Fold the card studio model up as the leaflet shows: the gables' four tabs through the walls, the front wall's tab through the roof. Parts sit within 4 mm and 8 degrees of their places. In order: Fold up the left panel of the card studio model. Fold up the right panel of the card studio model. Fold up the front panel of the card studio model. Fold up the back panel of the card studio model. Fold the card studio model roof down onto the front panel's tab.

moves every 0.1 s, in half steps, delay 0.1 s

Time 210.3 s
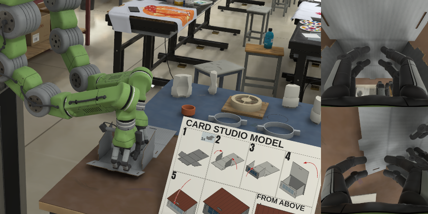C522 R483710631505599515532484593036t518476630i518528630m482528631r482475630e412665653 L484713664491594468595498468023t518521647i518482646m482482647r482518647e435674735

R498540493 Lt500507503
R500524500 Li500484504
R501510503 Lt501506502
Li500485504
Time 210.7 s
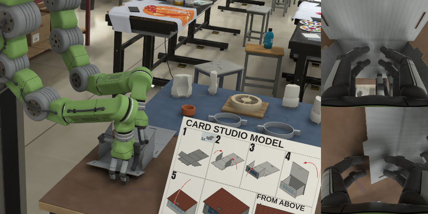C522 R482717630505599515532484593040t518472630i518528630m482528631r482472631e411668653 L484713664491594468595498468023t518520647i518481646m482482647r482518647e435674735

Lt501506501
Lt501505501
R499500504
R504504520 Lt500504502i500485505
R507506536 Lt500503502i500486505
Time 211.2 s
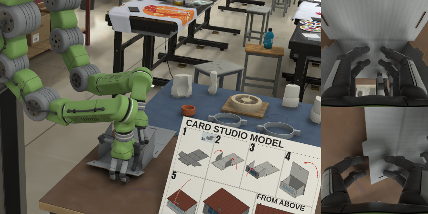C522 R482717630505599515532484593040t518472630i518528630m482528631r482472631e411669653 L484713664490594468595499467023t519520647i518481646m482482647r482518647e436674735

R506496532 L494524506499500504500t500503501
R503482518 Lt500502501
R503474511507500498500
R503470511512500496500
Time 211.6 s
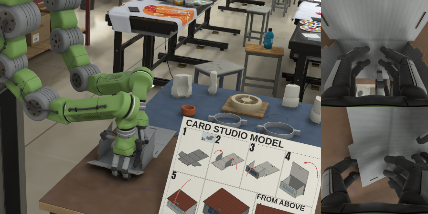C522 R483716635505599514532485593040t518472630i518528630m482528631r482472631e410669655 L484713664490594468595499467022t518520647i518481647m482482647r482518647e436674735

R503470511515500494500 Lt500501500i500486504
R504470514516500495500
R512474521518500496500 Lt501500500
R516480527518500496500
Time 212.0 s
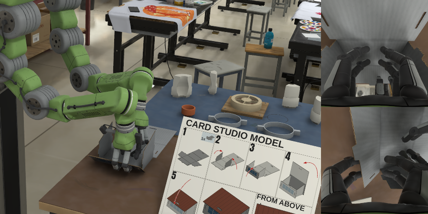C522 R484710638509597524531474591040t518472631i518528630m482528631r482472631e410668654 L484713664490594468595499467022t518520647i518481647m482482647r482518647e436674735

R516488533515500494500t500501500
R515494537510500495500 Lt500499500i500487504
R513498532
R509502524r500501499 Lt500498500
